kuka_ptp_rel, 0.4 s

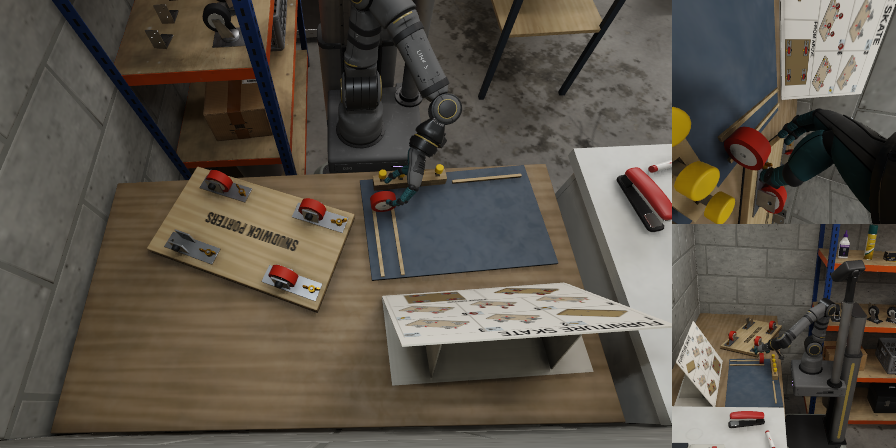R joints 0 -15 39 135 -56 58 51, 366 59 90, 6 -71 -71, 100 7 1, 48, tips 13 9 105, 20 70 105, 6 69 106. Torso joints 410. Base. Camera 842 -33 890, -44 -4 -90, 1 100 -5

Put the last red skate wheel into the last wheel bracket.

PTP_REL {A1 0.28, A2 0.29, A3 0.10, A4 0.01, A5 -0.34, A6 -0.18, A7 0.26}
GRIP(48.4)
